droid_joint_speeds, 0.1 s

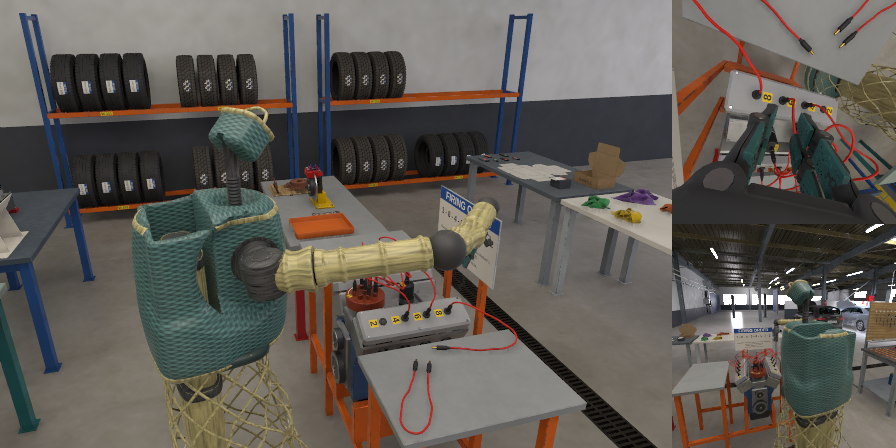R joints 99 27 79 68 119 93 -43, 871 -111 302, -29 19 -94, -94 12 31, 28. Torso joints 829. Base. Camera -278 -1453 1128, 39 84 -37, 91 -42 -1

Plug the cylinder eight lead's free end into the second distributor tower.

[-0.27, 0.23, 0.18, 0.08, 0.23, 0.16, -0.96, 0.75, -0.001, 0.000, 0.000, 0.00]
